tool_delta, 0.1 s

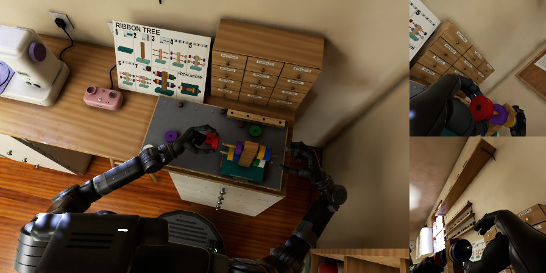R 270 847 279, -97 0 25, 16 -77 62, 58, tips 15 10 124, 23 83 126, 6 83 125, -10 40 66, -21 39 60. L 28 848 335, 98 1 -22, -22 14 -97, 42, tips 14 -18 124, 23 -74 125, 5 -75 126, -11 -43 56, -22 -42 51. Base. Camera 1059, 0 92 39, 100 0 0

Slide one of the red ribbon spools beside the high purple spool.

R500500500500500500501t500500500i500500500m500500500r500500500l500500500 L501500503500500500485t502471492i499515497m500515496r500500500l501501500 B500500500
